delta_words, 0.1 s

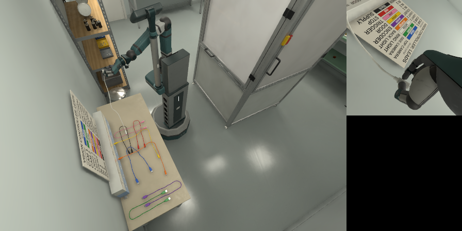R -484 767 849, -98 10 -15, 14 -5 -99, 2, tips 18 34 107, 19 57 108, 7 45 63. Base. Camera 1283, 1 84 54, 100 -1 0

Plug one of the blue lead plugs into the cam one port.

R left 1 up 23 tipaway 1 tipleft 5 close 2t500505498i501496498m500500501 B500500500
